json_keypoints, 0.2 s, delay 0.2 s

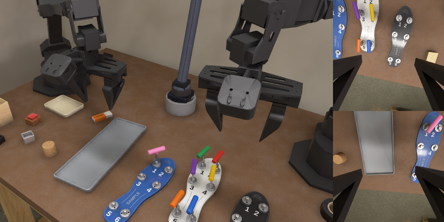R 348 -44 202, -2 -1 -100, -4 100 -1, 66. L 358 277 247, -2 0 -100, -8 100 0, 66. Camera 783 356 564, -74 -38 -56, -47 88 1
{"right": {"points": [350.5, -43.0, 322.1, 350.2, -87.3, 202.5, 346.8, -1.3, 201.7]}, "left": {"points": [360.9, 277.0, 366.8, 354.4, 320.0, 247.0, 361.4, 234.3, 246.7]}}

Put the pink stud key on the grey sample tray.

{"right": {"points": [349.5, -42.0, 314.5, 351.2, -86.4, 195.1, 347.3, -0.5, 194.0]}, "left": {"points": [359.2, 275.7, 362.2, 354.7, 312.9, 242.8, 361.9, 242.7, 241.6]}}
